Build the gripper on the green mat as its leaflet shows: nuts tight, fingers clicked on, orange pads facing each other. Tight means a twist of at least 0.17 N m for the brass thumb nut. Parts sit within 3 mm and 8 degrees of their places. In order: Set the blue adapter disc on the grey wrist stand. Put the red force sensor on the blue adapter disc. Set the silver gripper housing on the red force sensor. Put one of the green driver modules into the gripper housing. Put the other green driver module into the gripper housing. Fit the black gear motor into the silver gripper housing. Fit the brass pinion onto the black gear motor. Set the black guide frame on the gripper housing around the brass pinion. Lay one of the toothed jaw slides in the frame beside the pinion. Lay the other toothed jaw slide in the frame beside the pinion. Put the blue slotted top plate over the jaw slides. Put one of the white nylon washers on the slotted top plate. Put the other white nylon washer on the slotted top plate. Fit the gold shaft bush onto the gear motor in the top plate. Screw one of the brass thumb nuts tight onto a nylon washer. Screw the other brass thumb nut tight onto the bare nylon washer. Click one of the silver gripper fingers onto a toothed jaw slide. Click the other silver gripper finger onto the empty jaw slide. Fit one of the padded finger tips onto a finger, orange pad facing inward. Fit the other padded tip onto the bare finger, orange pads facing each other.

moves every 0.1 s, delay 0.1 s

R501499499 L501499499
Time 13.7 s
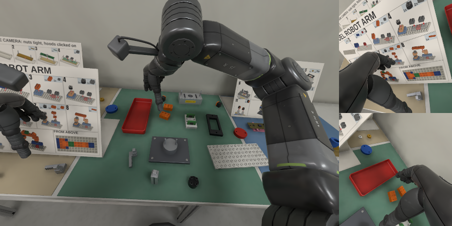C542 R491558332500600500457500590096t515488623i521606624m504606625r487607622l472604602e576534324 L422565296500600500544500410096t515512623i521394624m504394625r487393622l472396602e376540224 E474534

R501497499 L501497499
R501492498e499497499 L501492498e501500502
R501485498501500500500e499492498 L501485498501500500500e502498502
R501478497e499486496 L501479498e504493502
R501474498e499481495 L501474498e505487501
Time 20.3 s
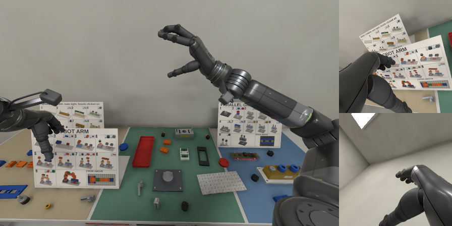C534 R498516350407517532481402496096t515488623i521606624m504606625r487607622l472604602e613562308 L412570315500600500544500410096t515512623i521394624m504394625r487393622l472396602e375562244 E474534

R507519532473515489500
R510521530480517486500
R513523525483517484500
R515525519484516483500
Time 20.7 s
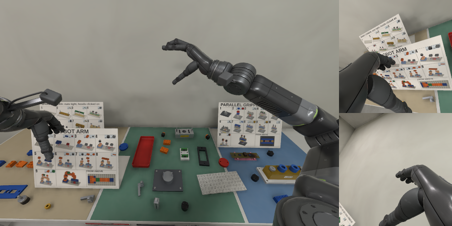C534 R502526362418543538471412537096t515488623i521606624m504606625r487607622l472604602e613561307 L412570315500600500544500410096t515512623i521394624m504394625r487393622l472396602e375562244 E474534

R517526514484514483500
R518527509484513483500
R520526504485511483500
R521526500485510483500
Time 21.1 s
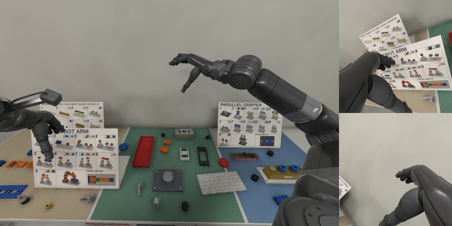C534 R509538368438568539462430561096t515488623i521606624m504606625r487607622l472604602e613559308 L412570315500600500544500410096t515512623i521394624m504394625r487393622l472396602e375562244 E474534

R522525496485509483500
R521522493486508484500
R521520490487506484500
R521518489487505485500
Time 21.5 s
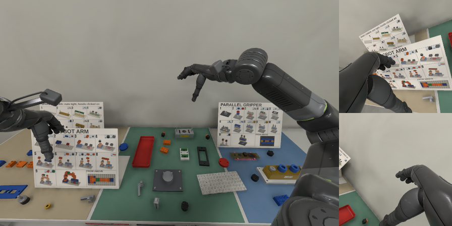C534 R519548367459586530457453577096t515488623i521606624m504606625r487607622l472604602e613558308 L412570315500600500544500410096t515512623i521394624m504394625r487393622l472396602e375562244 E474534

R521516487488505486500
R521514486489504487500
R520512486490503487500
R518510486490503488500
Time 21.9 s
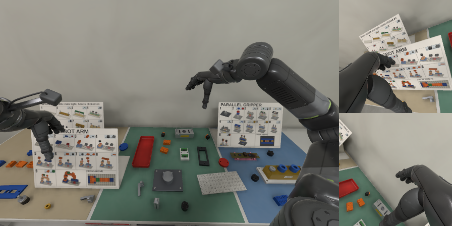C534 R528556362477596517455474586096t515488623i521606624m504606625r487607622l472604602e613557308 L412570315500600500544500410096t515512623i521394624m504394625r487393622l472396602e375562244 E474534

R516508486491502489500
R515506487493502491500
R513505489494501492500
R511503490495501493500
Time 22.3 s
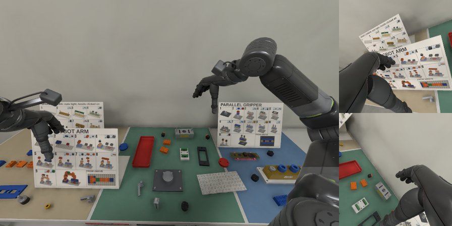C534 R535559356491599507455490589096t515488623i521606624m504606625r487607622l472604602e612557308 L412570315500600500544500410096t515512623i521394624m504394625r487393622l472396602e375562244 E474534

R509502491495501494500
R507501493496501495500
R504501495
R502500496499500498500
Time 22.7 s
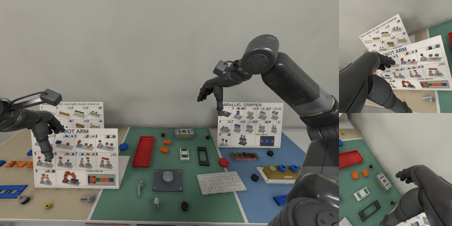C534 R539561353499600501456499590096t515488623i521606624m504606625r487607622l472604602e612556309 L412570315500600500544500410096t515512623i521394624m504394625r487393622l472396602e375562244 E474534

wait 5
R499498498
hold
hold
hold
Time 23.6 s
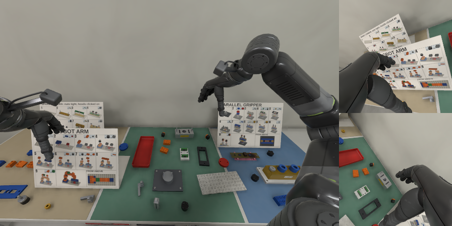C534 R540561353500600500456500590096t515488623i521606624m504606625r487607622l472604602e612556309 L412570315500600500544500410096t515512623i521394624m504394625r487393622l472396602e375562244 E474534

L491499489e493493485
L482499479e485485466
L473499468e481486451
R498497497500500500500 L470499462e485494450
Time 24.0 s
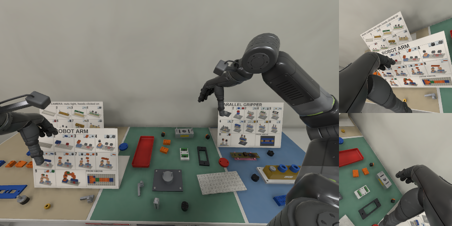C534 R540560353500600500456500590096t515488623i521606624m504606625r487607622l472604602e612556308 L408570309500600500544500410096t515512623i521394624m504394625r487393622l472396602e372559237 E474534

L467499459e487501446
L465499458
L465499458
L465499458
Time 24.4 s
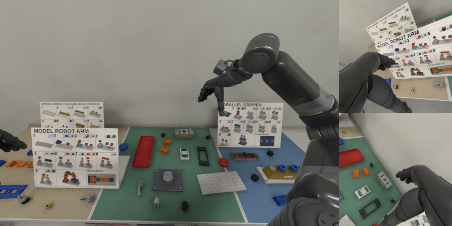C534 R540560353500600500456500590096t515488623i521606624m504606625r487607622l472604602e612556309 L395570294500600500544500410096t515512623i521394624m504394625r487393622l472396602e367558217 E474534

L467500460
L468499463
L473499468
L478499474
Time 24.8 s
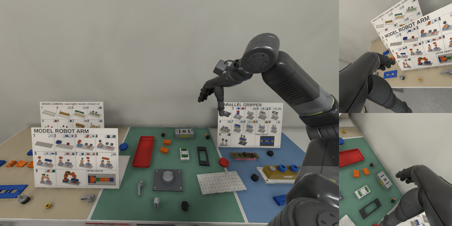C534 R540560353500600500456500590096t515488623i521606624m504606625r487607622l472604602e612556309 L383570279500600500544500410096t515512623i521394624m504394625r487393622l472396602e368558194 E474534

L487500485
hold
R500500501
hold
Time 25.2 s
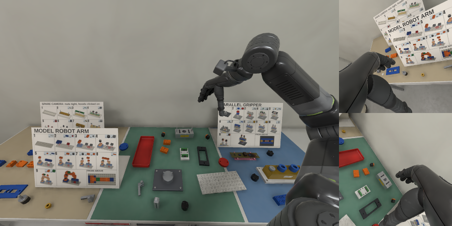C534 R540560353500600500456500590096t515488623i521606624m504606625r487607622l472604602e612556310 L378570274500600500544500410096t515512623i521394624m504394625r487393622l472396602e370557184 E474534

hold
hold
E502501
E518508
L500499500 E548521
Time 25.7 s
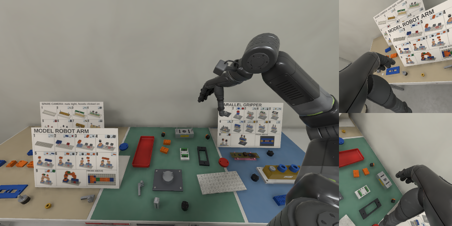C534 R540560353500600500456500590096t515488623i521606624m504606625r487607622l472604602e612556309 L378570274500600500544500410096t515512623i521394624m504394625r487393622l472396602e370557184 E474534

E582536
E607547
E615550
E602545
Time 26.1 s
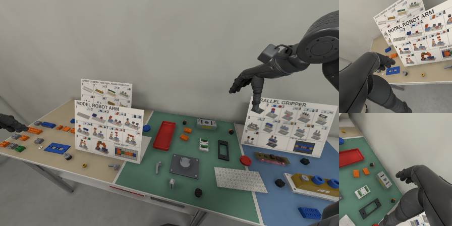C541 R572558338500600500482500598096t515488623i521606624m504606625r487607622l472604602e630554277 L395568306500600500518500402096t515512623i521394624m504394625r487393622l472396602e363555222 E490540

E573532
hold
hold
hold
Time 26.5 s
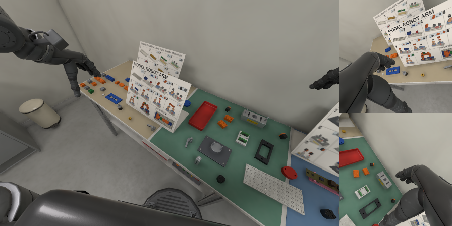C550 R606554307500600500518500598096t515488623i521606624m504606625r487607622l472604602e638550229 L430564340500600500482500402096t515512623i521394624m504394625r487393622l472396602e370551273 E511550

hold
hold
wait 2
E492499
E471498
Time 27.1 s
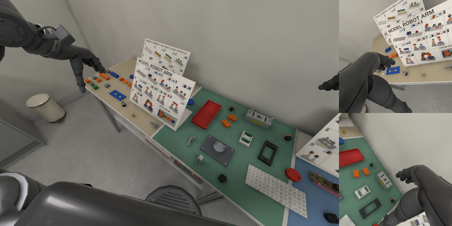C550 R608554305500600500520500598096t515488623i521606624m504606625r487607622l472604602e638550227 L432564342500600500480500402096t515512623i521394624m504394625r487393622l472396602e370551276 E512550

E440496
E407494
E378491
E357490
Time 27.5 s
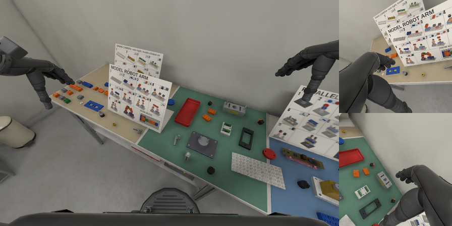C549 R585555330500600500494500600096t515488623i521606624m504606625r487607622l472604602e635550262 L405565320500600500506500400096t515512623i521394624m504394625r487393622l472396602e363552240 E497549

E346489
E347490
E359491
E382492
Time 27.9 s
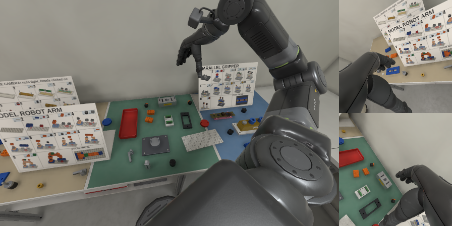C547 R508555360500600500435500576096t515488623i521606624m504606625r487607622l472604602e589551336 L371565244500600500565500424096t515512623i521394624m504394625r487393622l472396602e385552155 E460546

E413494
E447496
hold
hold
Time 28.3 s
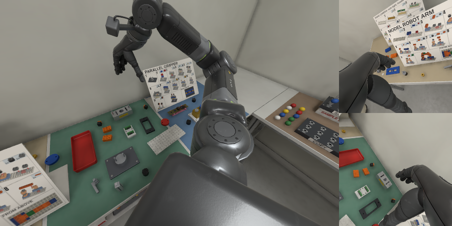C545 R461556354500600500412500548096t515488623i521606624m504606625r487607622l472604602e545552360 L374566196500600500588500452096t515512623i521394624m504394625r487393622l472396602e419553118 E439545

hold
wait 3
E502500
E517500
E544500
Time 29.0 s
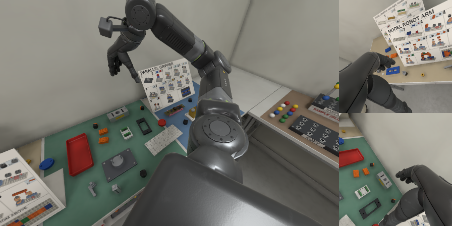C545 R459556353500600500411500546096t515488623i521606624m504606625r487607622l472604602e542552361 L375566194500600500589500454096t515512623i521394624m504394625r487393622l472396602e421553117 E438545

E578500
E609500
E633500
E644500
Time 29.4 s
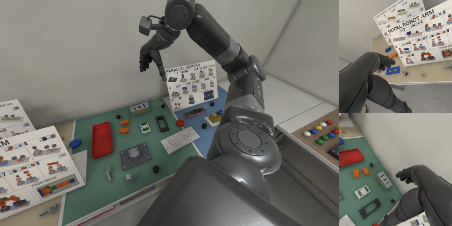C545 R492556360500600500427500568096t515488623i521606624m504606625r487607622l472604602e575552346 L370566228500600500574500432096t515512623i521394624m504394625r487393622l472396602e395553141 E453545

E642500
E627500
E599500
E563500
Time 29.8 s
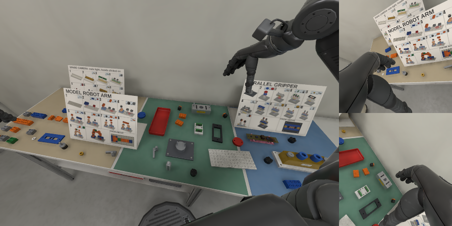C545 R567556342500600500478500597096t515488623i521606624m504606625r487607622l472604602e627552283 L392566302500600500522500403096t515512623i521394624m504394625r487393622l472396602e363553217 E487545

hold
hold
hold
hold
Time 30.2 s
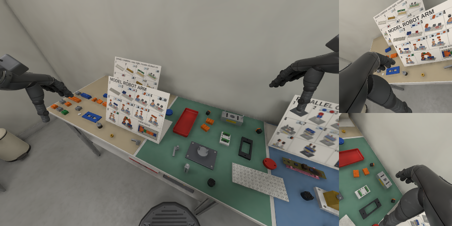C545 R590556325500600500499500600096t515488623i521606624m504606625r487607622l472604602e636552255 L410566324500600500501500400096t515512623i521394624m504394625r487393622l472396602e364553246 E500545

hold
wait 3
Ri501500500m501500500r500484501l500495503
Ri502500500r500456492l502471507
Ri502500500m502500500r502438465l507442492
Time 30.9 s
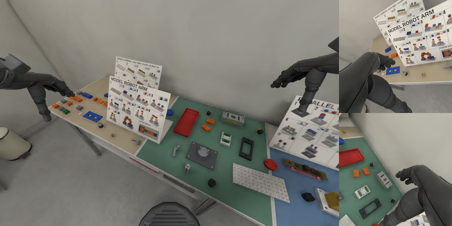C545 R590556325500600500499500600096t515488623i522606624m504606625r487597623l472601604e636552255 L410566324500600500501500400096t515512623i521394624m504394625r487393622l472396602e364553247 E500545

Rr503452448l507441463
Rr502478458l504466452
hold
Rl501501489
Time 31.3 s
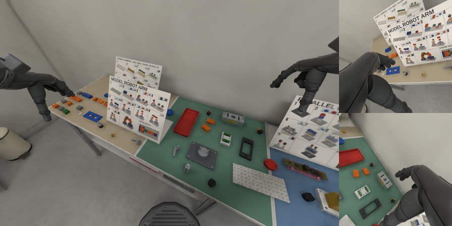C545 R590556325500600500499500600096t515488623i523606624m506606625r490539572l479537567e636552255 L410566324500600500501500400096t515512623i521394624m504394625r487393622l472396602e364553247 E500545

R500500501t500501500i501495501m500498500r500501495l500501496
R498508506500496500500t500507501i501490501m500493500
R495518513500491500500t500511501i500486501m500488500
R493529520500487500500t500514501i500489500m500488500
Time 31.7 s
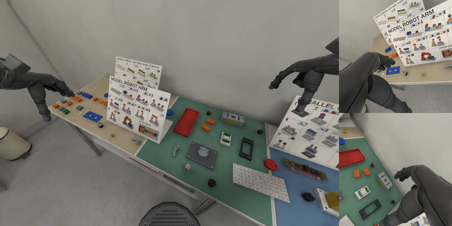C545 R590558326500600500496500600093t515492624i524598626m506602625r490540566l478539560e636552255 L410566324500600500501500400096t515512623i521394624m504394625r487393622l472396602e364553247 E500545

R491536525500484500500t500505500i500496500m500490500
R490540528500481500500t500505500i500498500m500495500
R489542529500480500500t500508500i500496500m500497500
R489542529501480500500t500502500i500499500
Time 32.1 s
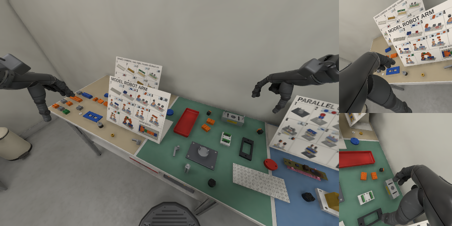C545 R586572336500600499473501596073t515502624i524590626m506590625r490540566l478539559e636555256 L410566324500600500501500400096t515512623i521394624m504394625r487393622l472396602e364553247 E500545

R489543529501480500500t500501500
R489542529501481501500
R489543529500480501500
R489542528500480500500
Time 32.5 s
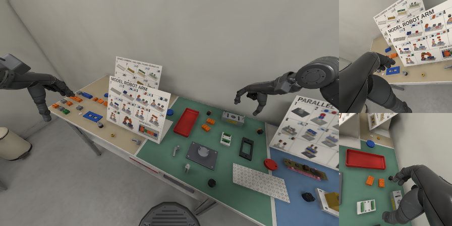C545 R581589347500600500449500586070t515505624i524589626m506590625r490540566l478539559e633561262 L410566324500600500501500400096t515512623i521394624m504394625r487393622l472396602e364553247 E500545

R489542528500480500500
R489541529501481500500
R489541529501481500500
R489543529501480500500
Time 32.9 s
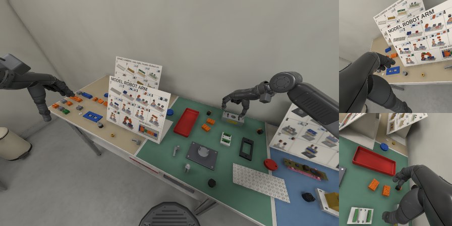C545 R577606359500600499428500569070t515505624i524589626m506590625r490540566l478539559e628569273 L410566324500600500501500400096t515512623i521394624m504394625r487393622l472396602e364553247 E500545

R489542528501480500500
R489541527501481500500
R490539526501482500500
R492533523501484500500
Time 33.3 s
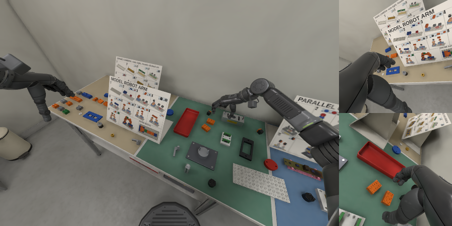C545 R573623370499600499412500547070t515505624i524589626m506590625r490540566l478539559e616578285 L410566324500600500501500400096t515512623i521394624m504394625r487393622l472396602e364553246 E500545

R493527519501486499500
R496516512501491499500
R498507504
hold
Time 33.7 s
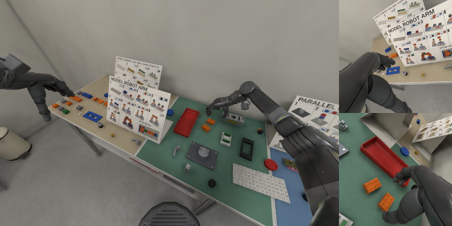C545 R570633376500600500405500532070t515505624i524589626m506590625r490540566l478539559e604581295 L410566324500600500501500400096t515512623i521394624m504394625r487393622l472396602e364553246 E500545

hold
hold
hold
hold
R502499500
